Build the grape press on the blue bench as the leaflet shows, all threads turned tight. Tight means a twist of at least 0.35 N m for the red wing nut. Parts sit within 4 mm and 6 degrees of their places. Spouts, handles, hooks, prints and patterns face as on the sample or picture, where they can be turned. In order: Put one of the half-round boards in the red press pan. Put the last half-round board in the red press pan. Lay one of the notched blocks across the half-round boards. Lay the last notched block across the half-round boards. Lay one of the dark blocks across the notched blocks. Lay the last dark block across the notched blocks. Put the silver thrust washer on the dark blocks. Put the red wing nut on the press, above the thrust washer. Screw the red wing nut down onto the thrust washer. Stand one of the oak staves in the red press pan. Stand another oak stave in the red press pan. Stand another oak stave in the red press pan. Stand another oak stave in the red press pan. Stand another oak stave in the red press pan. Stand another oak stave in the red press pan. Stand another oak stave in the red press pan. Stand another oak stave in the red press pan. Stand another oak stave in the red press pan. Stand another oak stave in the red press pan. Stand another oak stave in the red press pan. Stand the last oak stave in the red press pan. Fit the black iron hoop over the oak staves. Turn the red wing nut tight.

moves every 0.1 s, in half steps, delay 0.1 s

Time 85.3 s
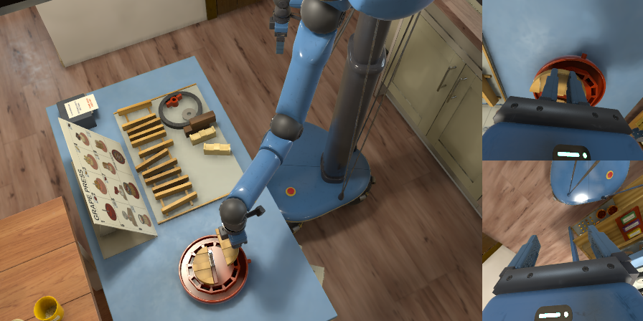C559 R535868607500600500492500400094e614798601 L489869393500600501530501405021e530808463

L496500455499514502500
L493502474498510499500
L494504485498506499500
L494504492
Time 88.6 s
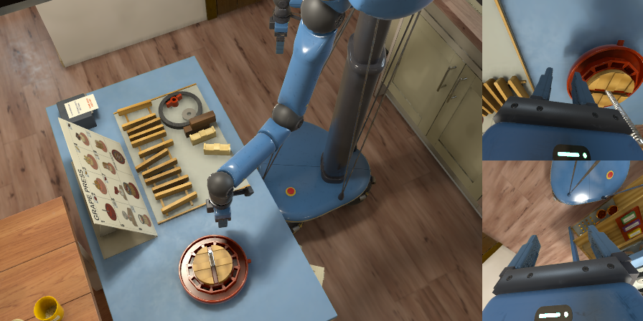C559 R535868607500600500492500400094e614798601 L477867418497600499512499401039e531812476

L475496633501508498500
L475498633501508498500
L475498636501508498500
L475500636503508500500
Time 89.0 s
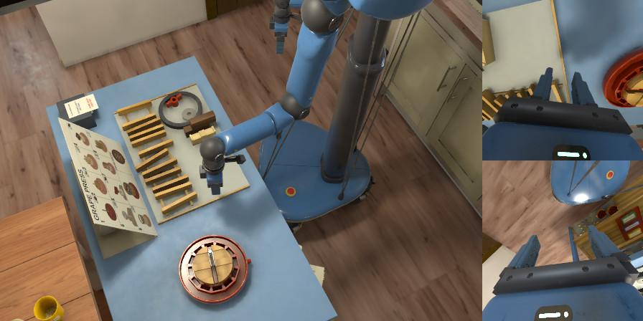C559 R535868607500600500492500400094e614798601 L472867447498600499506499400039e539816490

L475504636503508500500
L475508633501510498500
L478514623501510498500
L481518610503508500500
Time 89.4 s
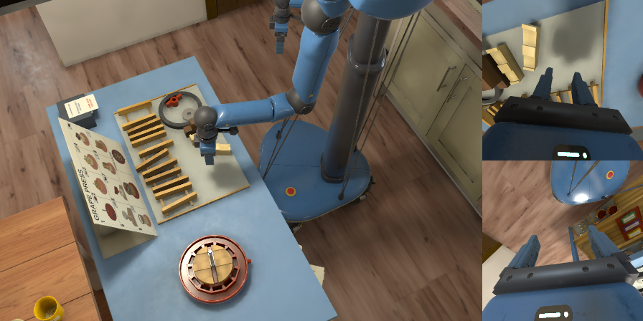C559 R535868607500600500492500400094e614798601 L466867476499600499499499400039e544817496

L485520584503506500500
L488522555503504500500
L493522530503504500500
L496520515
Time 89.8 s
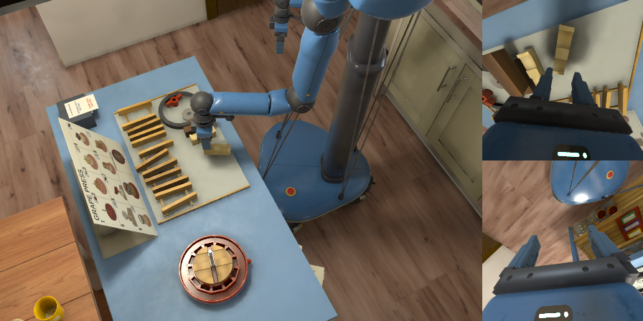C559 R535868607500600500492500400094e614798601 L464872492500600500495500400039e544817497

L499514504
L502508501500500500500
hold
L500500500
